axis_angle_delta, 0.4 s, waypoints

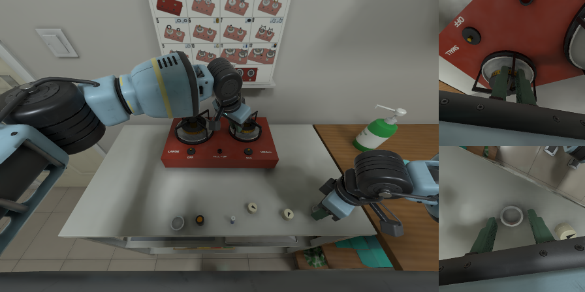R 361 -304 24, 0 0 -100, -60 80 0, 52. L 610 -61 124, 24 -25 -94, 71 70 0, 14. Base. Head 0 50. Camera 220 0 483, 64 0 -76, 0 -100 0

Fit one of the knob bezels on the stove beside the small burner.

right position: 0.0 0.0 -1.0; rotation: 0.08 -1.00 -0.02 0.5
left position: 0.0 0.1 2.9
base: 0.0 0.0 0.0
head: 0.0 -0.1
